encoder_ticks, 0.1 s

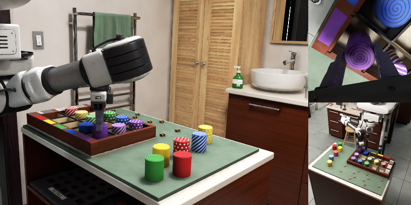R joints 72 106 -79 142 108 -84 110, 533 8 97, 0 0 -100, 65 76 0, 47. Torso joints 622. Base. Camera -63 -834 405, 70 69 -22, 71 -71 3
2872,3256,1144,3659,3281,1097,3299,47,622,0,0,2048

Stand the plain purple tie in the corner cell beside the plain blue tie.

2868,3255,1109,3666,3252,1118,3304,68,622,0,0,2048
